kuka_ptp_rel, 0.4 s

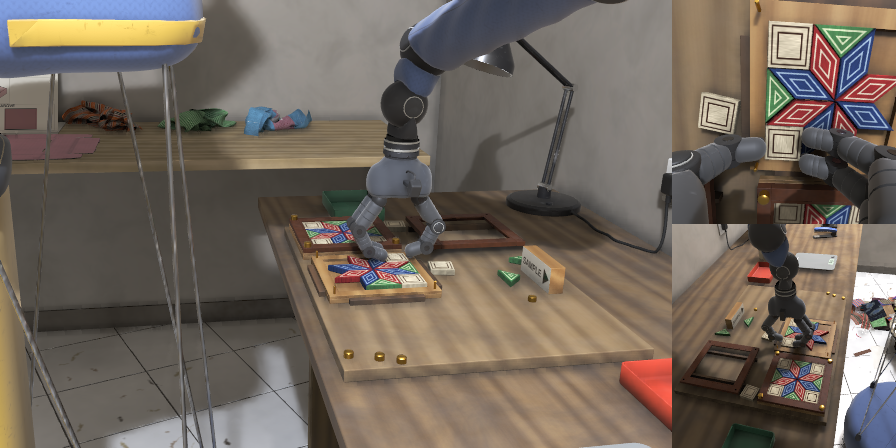R joints 71 9 -110 101 -70 -22 9, 536 107 40, -1 0 -100, -99 16 1, 35, tips 0 -30 159, 15 27 160, -15 27 160. Torso joints 880. Camera 3 -1044 497, 33 89 -30, 94 -34 3

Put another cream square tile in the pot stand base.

PTP_REL {A1 0.04, A2 -0.45, A3 1.05, A4 -0.36, A5 -0.97, A6 0.38, A7 3.89}
GRIP(37.8)
SET_middle({middle_x 0.0, middle_y 1.1, middle_z 0.1})
